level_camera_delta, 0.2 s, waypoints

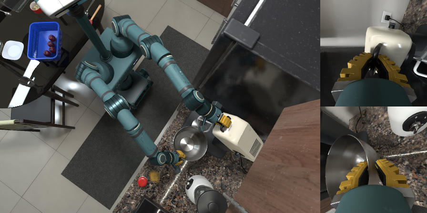R 125 1161 -106, 70 71 -4, -44 39 -81, 7. L 298 876 71, 79 39 -47, -34 92 21, 3. Camera 1351, 0 99 17, 100 0 0

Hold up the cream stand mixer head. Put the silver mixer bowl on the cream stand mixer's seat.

R529497536502497499494 L498497502500500500497
